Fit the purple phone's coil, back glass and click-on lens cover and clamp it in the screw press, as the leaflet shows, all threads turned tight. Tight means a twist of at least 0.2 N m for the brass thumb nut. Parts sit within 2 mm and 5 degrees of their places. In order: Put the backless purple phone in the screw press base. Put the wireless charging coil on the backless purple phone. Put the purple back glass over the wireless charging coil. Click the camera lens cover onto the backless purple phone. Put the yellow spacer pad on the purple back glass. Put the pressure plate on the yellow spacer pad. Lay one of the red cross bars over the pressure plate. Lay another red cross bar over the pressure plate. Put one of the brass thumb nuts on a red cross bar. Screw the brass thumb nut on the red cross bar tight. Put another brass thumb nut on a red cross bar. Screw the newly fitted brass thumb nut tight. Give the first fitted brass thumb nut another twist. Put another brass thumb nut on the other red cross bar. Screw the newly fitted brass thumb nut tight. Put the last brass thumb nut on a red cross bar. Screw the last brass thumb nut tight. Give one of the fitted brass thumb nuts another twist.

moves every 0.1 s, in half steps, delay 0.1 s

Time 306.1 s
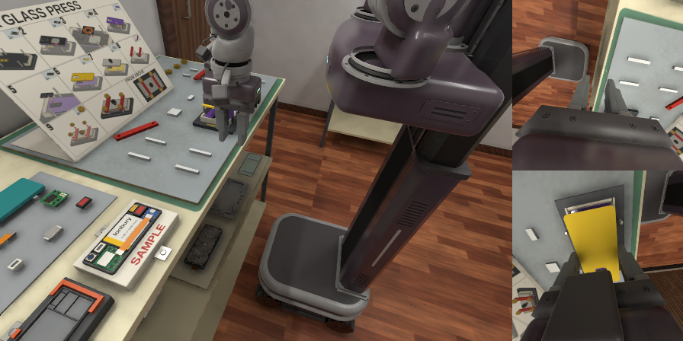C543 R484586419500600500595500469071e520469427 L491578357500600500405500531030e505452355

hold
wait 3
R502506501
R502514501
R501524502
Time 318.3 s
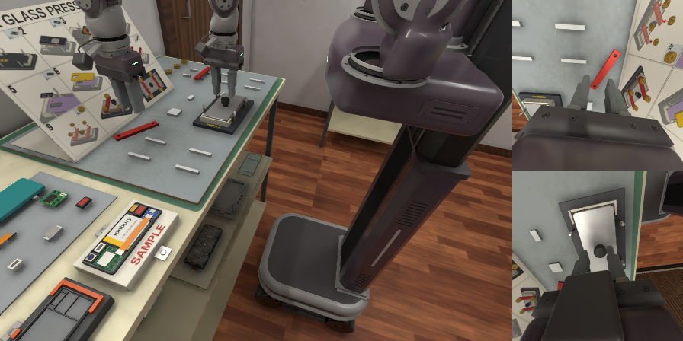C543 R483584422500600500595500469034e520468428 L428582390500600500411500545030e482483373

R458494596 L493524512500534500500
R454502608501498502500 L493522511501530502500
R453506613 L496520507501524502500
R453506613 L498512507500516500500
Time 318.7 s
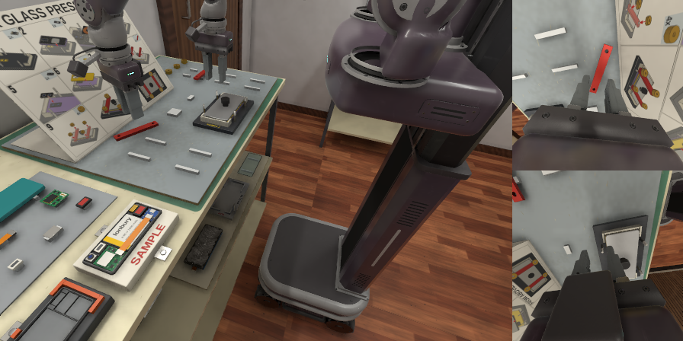C543 R473582443500600499595500470034e516471444 L426588393500600500426500567030e480490374

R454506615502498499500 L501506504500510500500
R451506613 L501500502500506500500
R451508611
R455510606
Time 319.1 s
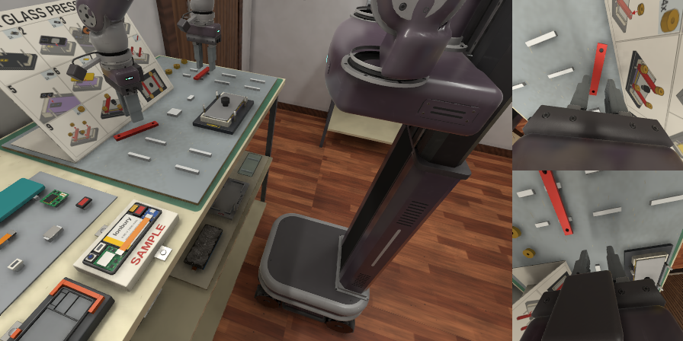C543 R462584467501600499596499470034e512481457 L426590393500600500431500572030e479492375

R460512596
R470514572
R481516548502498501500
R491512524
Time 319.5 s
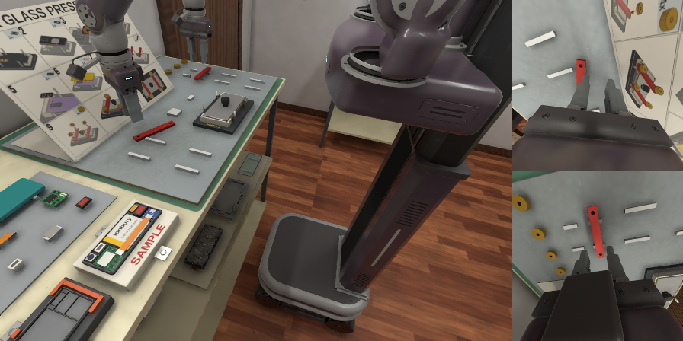C543 R455587484501600499595499470034e510491465 L426590393500600500431500572030e480492375

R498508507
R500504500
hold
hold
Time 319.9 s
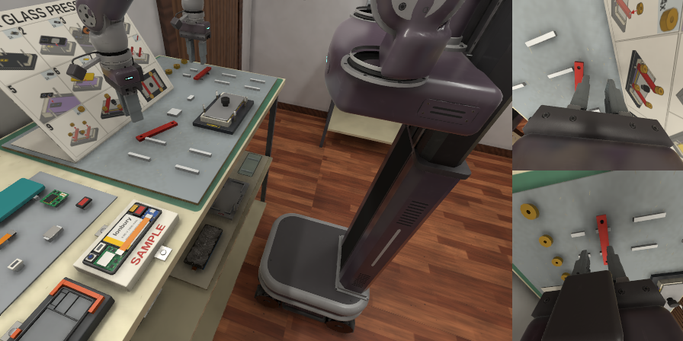C543 R453589487500600500596500471034e509495467 L426590393500600500431501572030e480492375

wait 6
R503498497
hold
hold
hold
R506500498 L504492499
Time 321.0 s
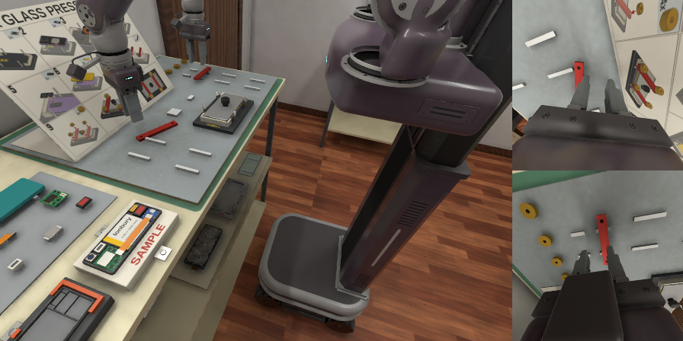C543 R453589487500600500596500471034e509495466 L426590393500600500431501572030e479492375

R511506496501502502500 L508486498501500502500
R518512497 L520480498501496502500
R522520495500504500500 L537480499500494500500
R518526497 L550488499500492500500
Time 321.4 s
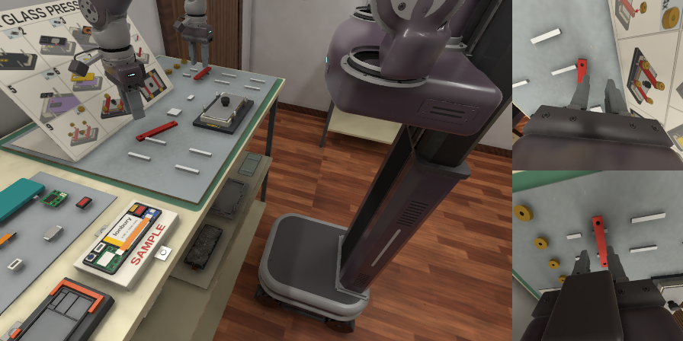C543 R456592486499600500595500469034e510494466 L429587393500600500429500570030e482485375

R513530496 L554500498500492500500
R508526498 L545508497500494500500
R502518499 L530514497499496498500
R502512499 L514514498
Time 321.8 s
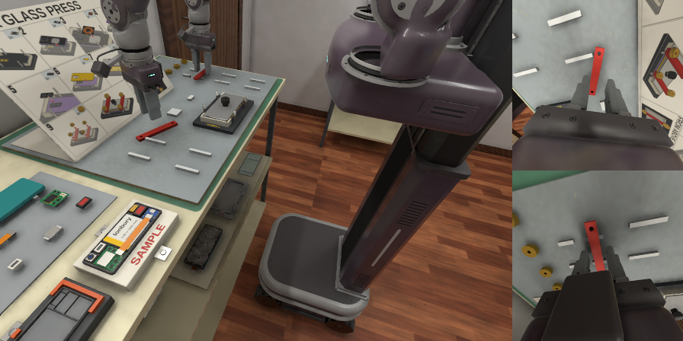C543 R457598486500600500595500469034e509497467 L438588393499600500426500567030e485480375

L506510498
R501500498
hold
R502498499500500500466 L502498499
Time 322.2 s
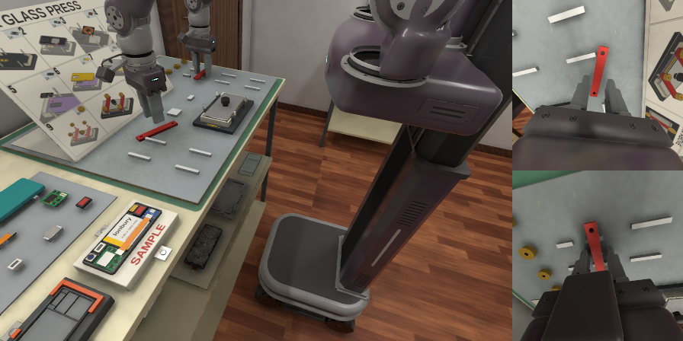C543 R457599486500600500595500469034e509498467 L439590393500600500426500567030e484481376

hold
hold
L502498499
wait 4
R504488499 L502506499
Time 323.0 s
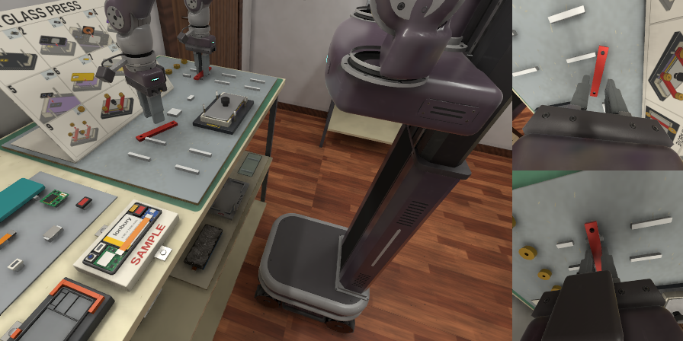C543 R457599486500600500595500469017e509498467 L439590393500600500426500567030e484482376

R503478497 L502514499
R503462497500498500500 L502526499
R506448492500494500500 L502534499
R515442474500480500500 L502534499
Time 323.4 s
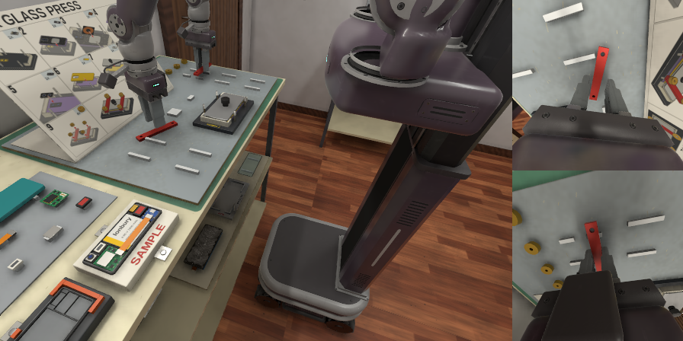C543 R457592486499600500596501471017e510492466 L439595393500600500426501567030e483486376

R528450449500464500500 L501528498
R543462422502440499500 L501518498
R555476399501422498500 L503508497
R563486384499410498500 L502500499
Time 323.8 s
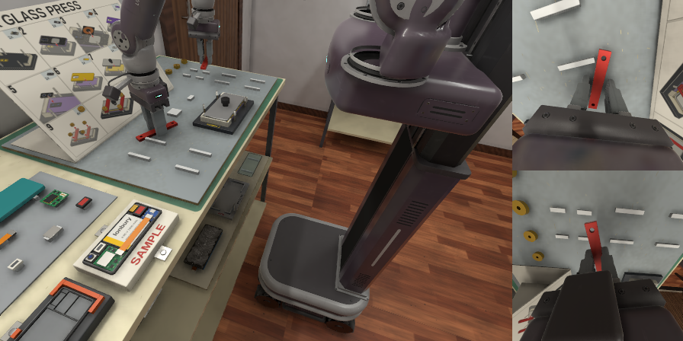C543 R466584471499600501599501512017e514476457 L439600393500600500426501567030e482490376

R567490379499404498500 L502498499501500502470
R568492374499400498500
R566494375499402498500
R562498389499412498500
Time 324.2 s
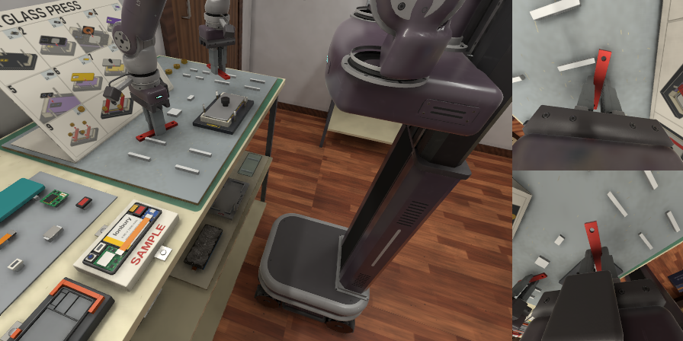C543 R479582445499600501568500573017e520466443 L439600393500600500426500567017e482490377

R553504408499426498500
R536512434499448498500
R523518459499468498500
R513516481498484499500
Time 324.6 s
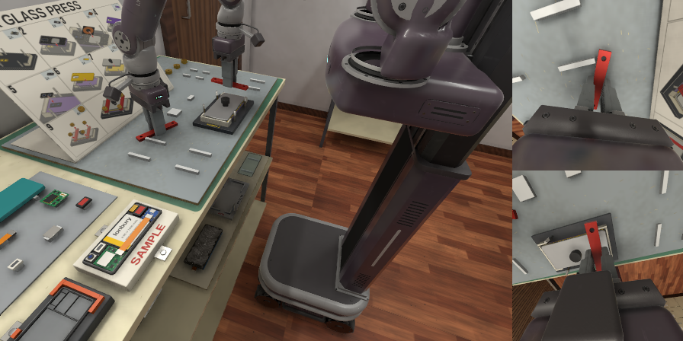C543 R487584431500600500534500594017e522465434 L439600393500600500426500567017e482490377

R506512494
hold
hold
hold
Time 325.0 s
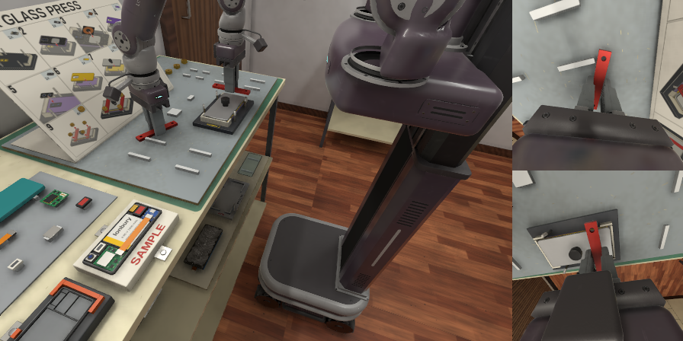C543 R488586430500600499531501595017e521467433 L439600393500600500426500567017e482490377

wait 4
R502500499
R502502499501498502500
R500504500
R502506499
R502508499
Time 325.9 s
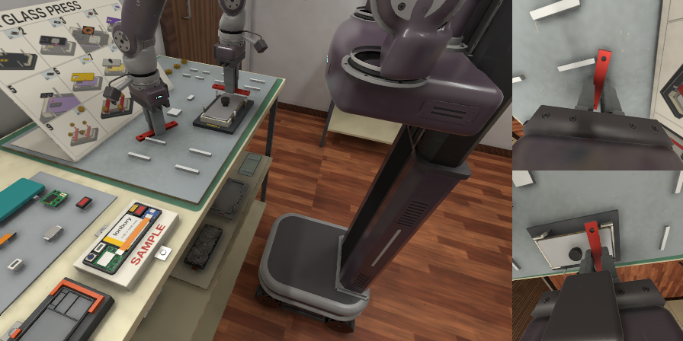C543 R488586430499600500530500595017e521467433 L439600393500600500426500567017e482490377

R502510499
R502508499
R502508499
R502508501
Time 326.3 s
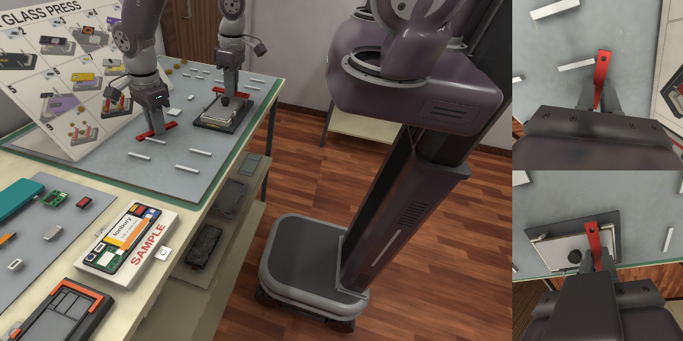C543 R488589430499600500531500595017e520469433 L439600393500600500426500567017e482490377

R502510501
R502510499
R502508499
R502506499
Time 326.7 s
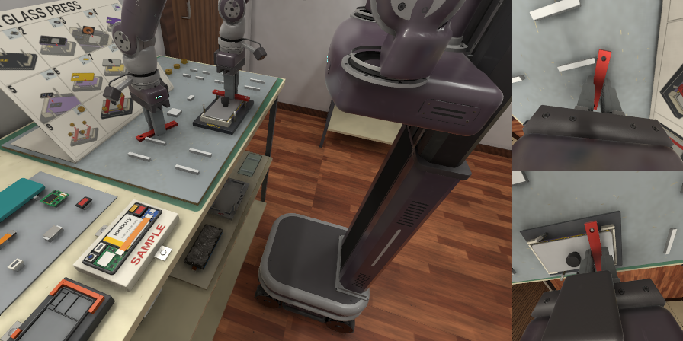C543 R488591430500600500531500595017e519471433 L439600393500600500426500567017e482490377

R502506501
hold
hold
hold
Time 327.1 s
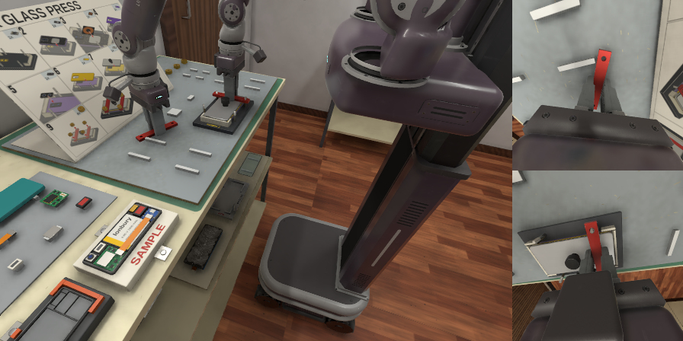C543 R488592430500600500531501595017e519472433 L439600393500600500426500567017e482490377

R502500499
hold
R502502499
hold
hold
R502498499
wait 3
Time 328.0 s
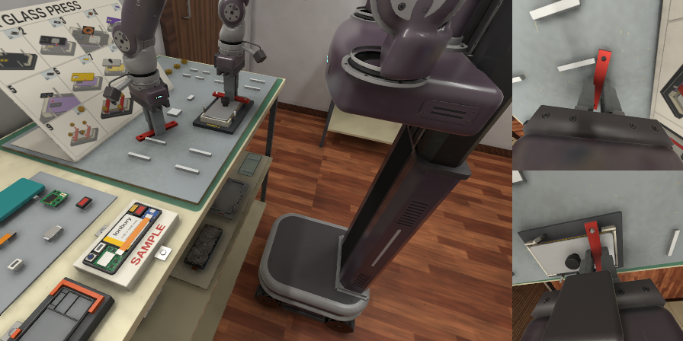C543 R488592430500600500531500595017e519472433 L439600393500600500426500567017e482490377

R502498499500500500510
hold
hold
hold
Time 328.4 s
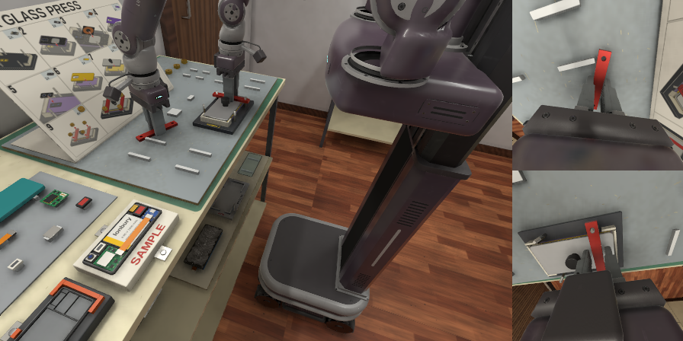C543 R488592430500600500531500595027e519472433 L439600393500600500426500567017e482490377

R502496501 L502494499
R502490501 L502488499
R503480503 L502476501
R504462507 L502460501
R510452520 L509446501500504500500
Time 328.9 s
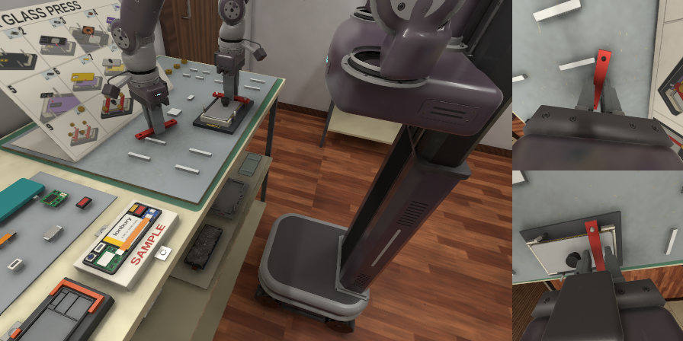C543 R488590430500600500531500595027e520468434 L439597393500600500426500567017e483486376

R521452542 L523442508500516500500
R534462569 L543448516500532500500
R546474595 L569458527499554498500
R552484609502500499511 L591470537499574498500
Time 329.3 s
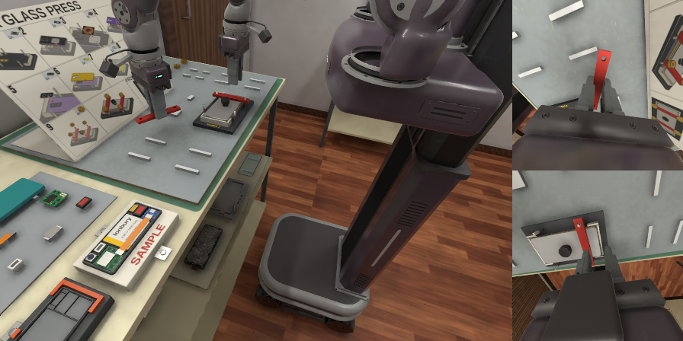C543 R491581438499600499531501595027e525462439 L443587395499600500434499575017e487477377

R551490604 L607482542499586498500
R543494587 L613490543501592498500
R531496560 L606494539501586498500
R519498534 L589500531501572498500
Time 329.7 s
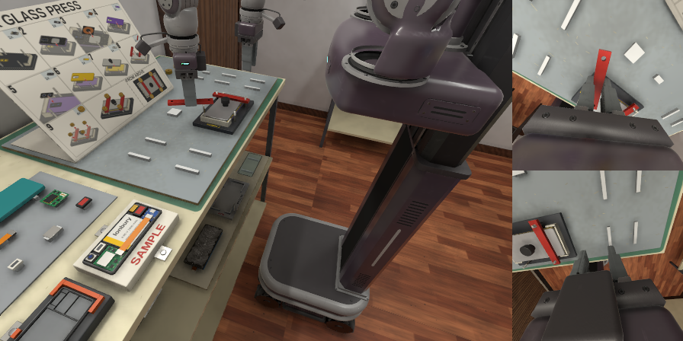C543 R502579461499600499531501595038e532457454 L467582404499600500496500600017e501465384

R509498514 L565508522501552498500
L537512512501530498500
L516512505500514500500
L506510500
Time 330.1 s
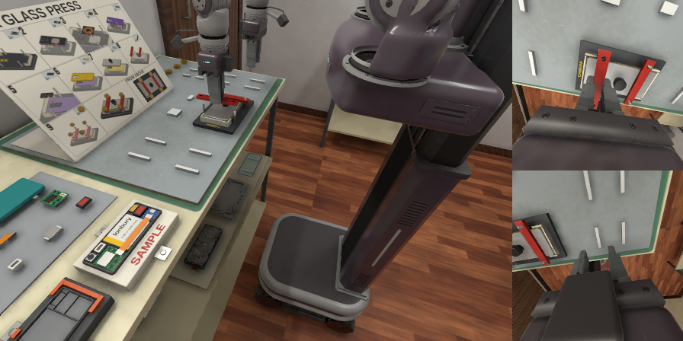C543 R504578464499600500531501595038e532457455 L478584409500600500528500596017e504464388

hold
hold
hold
hold
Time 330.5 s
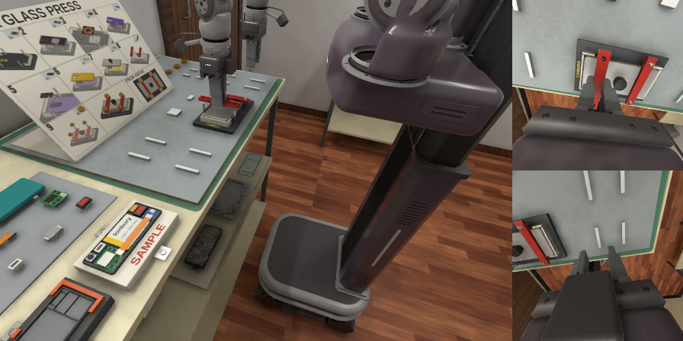C543 R503578464500600500531500595038e532457455 L479585409500600500530500595017e504465389

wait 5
R502496499
hold
hold
hold
hold
L499500498502502499500
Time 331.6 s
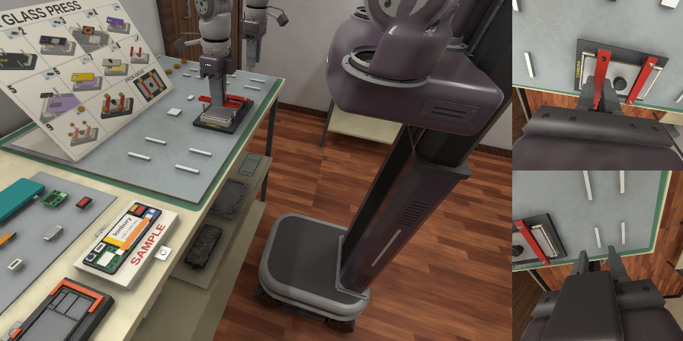C543 R503578464500600500531500595038e532457455 L479585409500600500530500595017e504465389

L499502498
L499506498
L502508499
L502510499
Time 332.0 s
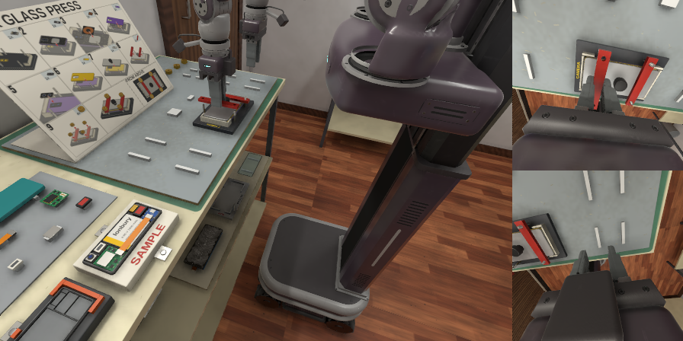C543 R503578464500600500531500595038e532457455 L478586409501600501531499595017e504466388

L501510498
L501510498
L502508499
L502508499
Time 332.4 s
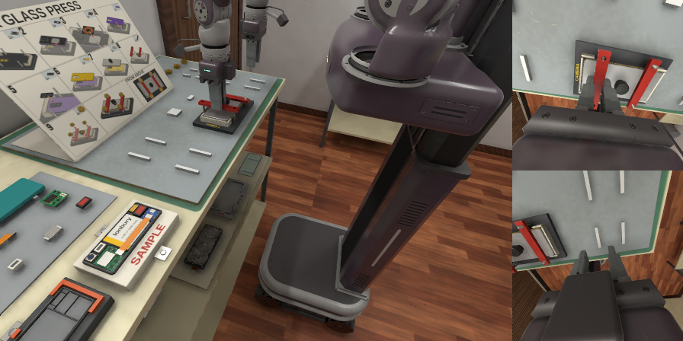C543 R503578464500600500531500595038e532457455 L478589409501600501531499595017e503468389

L501510498
L501510498
L500508500
L500506500
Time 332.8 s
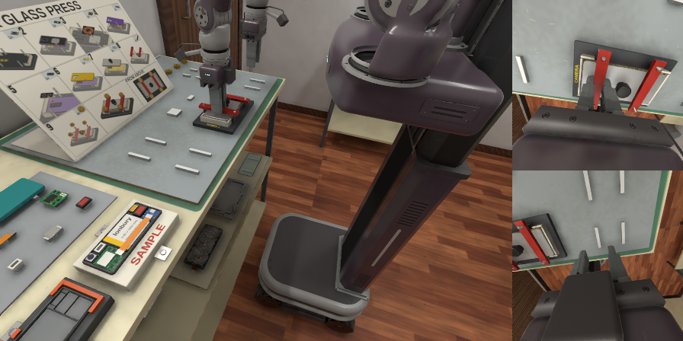C543 R503578464500600500531500595038e532457455 L478591409501600501531499595017e502470390

hold
L502502499
hold
hold
L502498499
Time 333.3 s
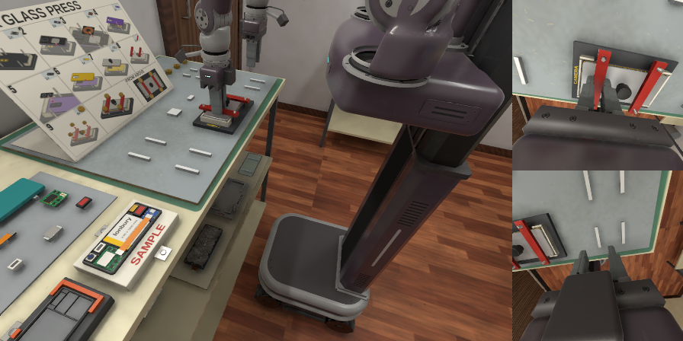C543 R503578464500600500531500595038e532457455 L478592409500600501531499595017e502471390

hold
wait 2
L501498498500500500510
hold
hold
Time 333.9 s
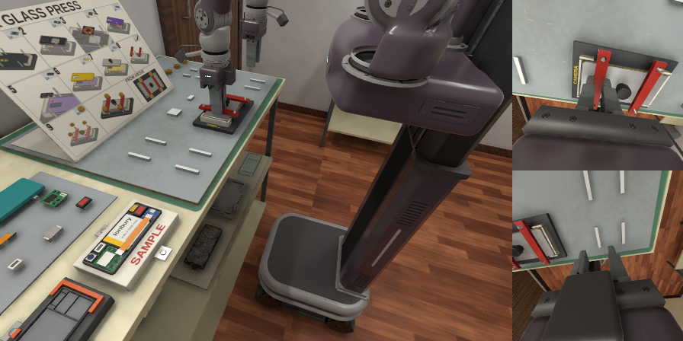C543 R503578464500600500531500595038e532457455 L478592409500600501531499595027e502471390

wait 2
L502494499
L502486499
L502472499
L501458498
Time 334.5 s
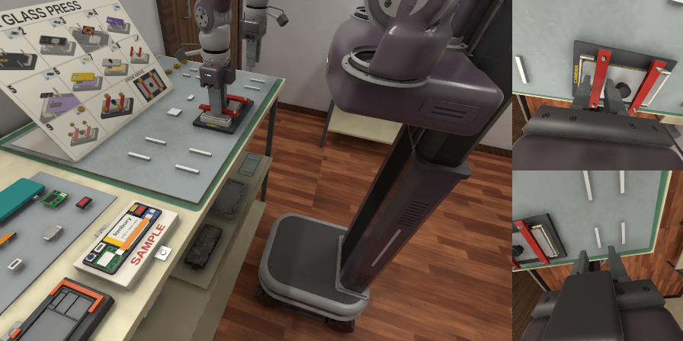C543 R503578464500600500531500595038e532457455 L479590409501600501531499595027e503468389

L501452498
L501454498500500500513
L502464499
L502476499
